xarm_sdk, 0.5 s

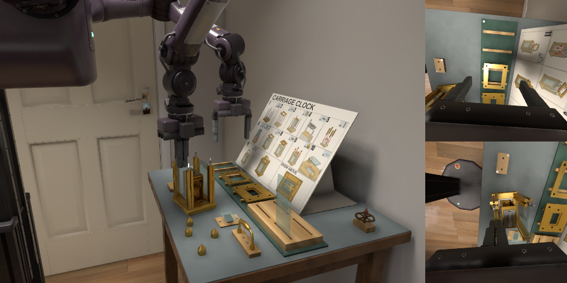R 328 -4 135, 0 0 -100, 97 22 0, 2. L 530 150 146, 0 -1 -100, 100 1 0, 98. Base. Camera 168 -739 411, 30 91 -28, 95 -32 0
right.set_servo_cartesian([327.8, -4.3, 134.7, -179.9, 0.0, 102.9])
right.set_gripper_position(15)
left.set_servo_cartesian([530.2, 149.6, 146.4, -179.9, 0.3, 90.4])
left.set_gripper_position(754)
base.move(0.0, 0.0, 0.0)

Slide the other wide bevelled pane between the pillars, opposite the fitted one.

right.set_servo_cartesian([326.8, -4.0, 116.9, -180.0, 0.0, 102.9])
right.set_gripper_position(154)
left.set_servo_cartesian([529.8, 149.5, 146.7, -180.0, 0.3, 90.4])
base.move(-0.1, -0.1, 0.0)
